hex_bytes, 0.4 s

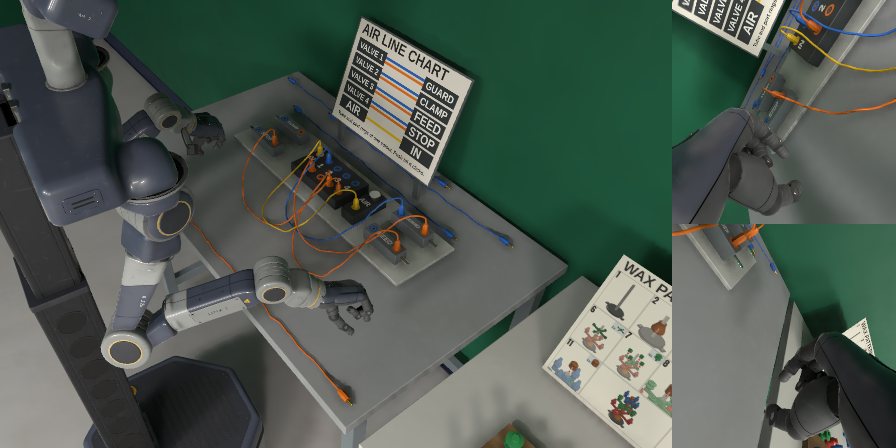R 59 1016 750, 40 89 -24, 78 -19 59, 16, tips 15 26 124, 16 69 125, 6 44 74, -10 40 66, -22 39 59. L -330 997 1307, -19 93 32, -84 2 -55, 16, tips 15 -25 124, 15 -68 125, 6 -44 74, -10 -41 66, -21 -39 59. Base. Camera 1980, 1 70 72, 100 -1 0

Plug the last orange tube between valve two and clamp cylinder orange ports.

6545678B78BC53C729D6F80080080080080080080080080080080080080080080096BBE576B8454C276ED50800800800800800800800800800800800800800800800800800800
